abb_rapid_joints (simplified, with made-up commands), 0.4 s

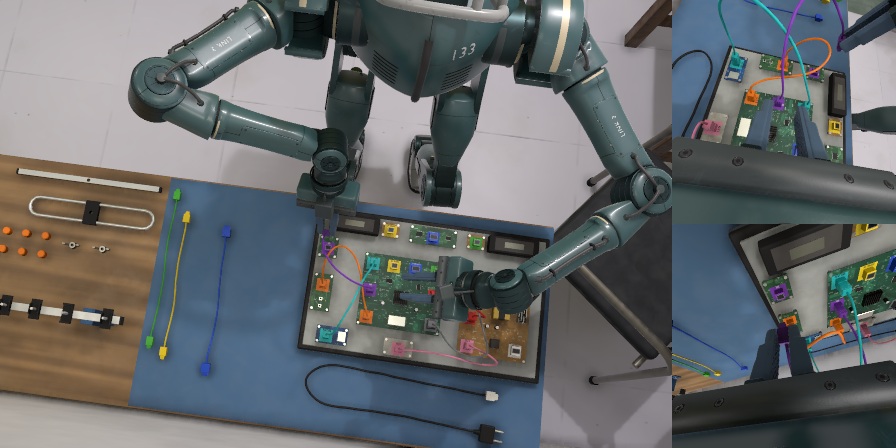R joints 113 41 -117 135 -116 70 104, 403 -131 129, 47 4 -88, 6 100 7, 13. L joints 79 40 -79 91 116 -58 130, 501 38 159, -1 -75 -66, -100 1 0, 26. Torso joints 316. Base. Camera 666 -87 1420, -21 -2 -98, -14 99 1
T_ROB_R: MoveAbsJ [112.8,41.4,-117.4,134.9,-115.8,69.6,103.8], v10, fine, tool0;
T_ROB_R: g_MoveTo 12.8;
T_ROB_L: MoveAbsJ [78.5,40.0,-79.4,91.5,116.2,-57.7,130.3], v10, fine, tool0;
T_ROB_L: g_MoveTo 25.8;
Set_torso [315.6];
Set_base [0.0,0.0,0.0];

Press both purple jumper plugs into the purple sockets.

T_ROB_R: MoveAbsJ [105.4,35.2,-124.4,137.2,-142.7,77.1,116.7], v100, fine, tool0;
T_ROB_R: g_MoveTo 0.0;
T_ROB_L: MoveAbsJ [78.5,40.0,-79.5,91.5,116.2,-57.6,130.3], v10, fine, tool0;
Set_base [0.2,0.1,0.0];
